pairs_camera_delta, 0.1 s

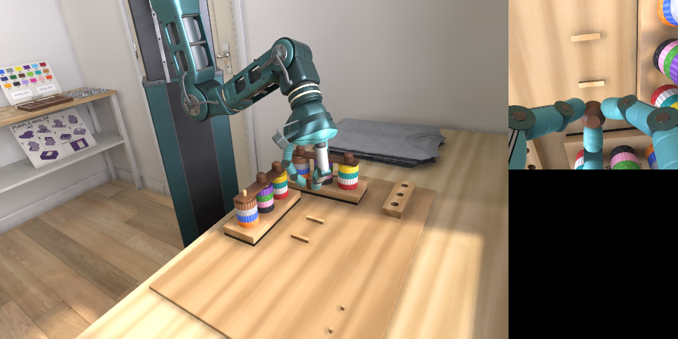R 116 21 645, 11 89 45, -32 -40 86, 17, tips 0 -17 152, 15 8 152, -14 8 152. Base. Camera 436, -10 -89 -45

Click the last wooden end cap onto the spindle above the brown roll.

position x=-52 y=-5 z=-8 rotation rx=+0.6 ry=+6.8 rz=+4.2 grip=-15 thumb thumb_x=+0 thumb_y=+7 thumb_z=-3 index index_x=-10 index_y=-6 index_z=-5 middle middle_x=+10 middle_y=-5 middle_z=-5 | base forward=+0 left=+0 turn_left=+0.0
